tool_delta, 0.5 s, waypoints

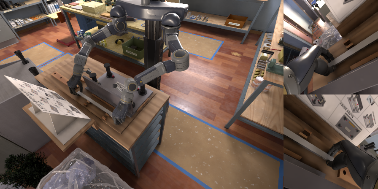R -485 716 675, -1 100 -2, -59 -2 -81, 16, tips 15 31 125, 23 62 125, 6 62 126, -10 40 60, -21 40 54. L -158 715 439, -1 100 -1, 59 1 81, 16, tips 15 -31 124, 23 -62 125, 6 -62 125, -10 -40 60, -21 -40 54. Base. Camera 1605, -3 75 67, 100 4 0

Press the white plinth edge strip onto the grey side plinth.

R500498446500500500485t502522492i499491497m500488495r500501497l500501497 L499503446500500500485t502481494i499509497m500508496r500499497l500499497
